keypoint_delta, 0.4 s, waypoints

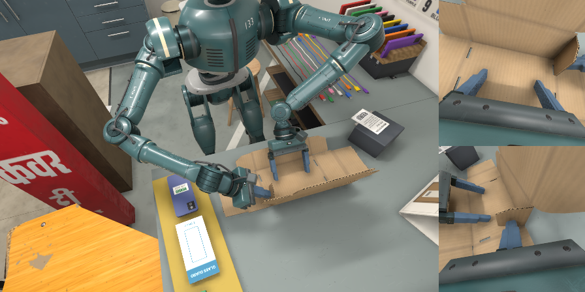R 94 686 303, 77 63 5, 6 0 -100, 0. L 190 706 385, 16 72 -68, -97 0 -23, 100. Base. Camera 724, -6 81 58, 100 7 0

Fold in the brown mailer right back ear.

R520496509498505491495505482 L500509500501505507493506504 B500500500
